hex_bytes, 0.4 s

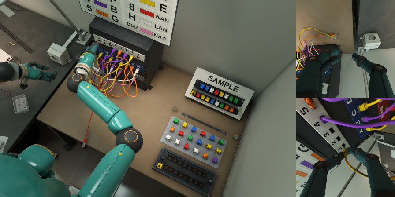R -208 871 669, 15 27 95, -59 80 -13, 13, tips 0 -8 145, 12 10 145, -12 33 146. L -422 975 600, 38 78 50, -79 -1 61, 31, tips 0 25 145, 12 -24 146, -12 -23 146. Base. Camera 1171, 3 90 43, 100 -3 0

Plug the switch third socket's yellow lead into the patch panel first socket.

8147FD86183E7FC7F6FFF800800800800800800800800800800800800800800800BFB800800800800800800800800800800800800
